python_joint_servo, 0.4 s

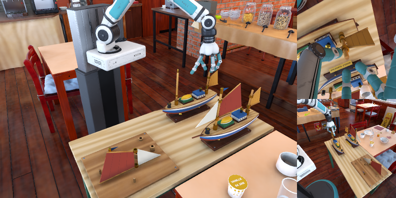R joints -26 31 93 -2 48 31, 606 266 231, 13 4 -99, 99 -6 13, 35, tips 0 -26 146, 113 -36 129, 15 21 146, -15 20 146, -109 -36 133. Torso joints 697. Base. Camera 1147 -763 713, -60 61 -51, 72 70 -2
arm.servo_j([-0.461, 0.538, 1.626, -0.029, 0.840, 0.540])
arm.gripper.move(0.035)
arm.move_thumb(0.000, -0.026, 0.146)
arm.move_index(0.113, -0.036, 0.129)
arm.move_middle(0.015, 0.021, 0.146)
arm.move_ring(-0.015, 0.020, 0.146)
arm.move_little(-0.109, -0.036, 0.133)
torso.move(0.697)
base.move(0.000, 0.000, 0.000)

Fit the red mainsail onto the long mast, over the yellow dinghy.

arm.servo_j([-0.388, 0.381, 1.653, -0.011, 0.924, 0.504])
arm.move_thumb(0.000, -0.025, 0.146)
arm.move_ring(-0.015, 0.021, 0.146)
arm.move_little(-0.113, -0.036, 0.129)
